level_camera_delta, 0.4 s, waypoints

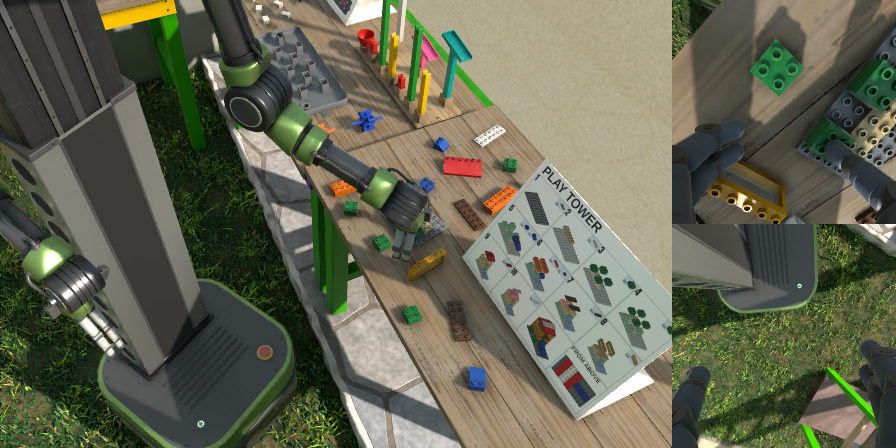R -489 1097 605, 0 100 0, 80 0 -60, 126, tips 0 -75 146, 12 74 147, -12 74 147. L 167 1145 852, 3 100 4, 39 -5 92, 70, tips 0 45 144, 12 -42 146, -12 -43 146. Base. Camera 1942, 0 79 62, 100 0 0

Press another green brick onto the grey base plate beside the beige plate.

R503499501500500501500i500500500m500500500 L501484500495500503499t500499502i500500500m500499500 B500500500
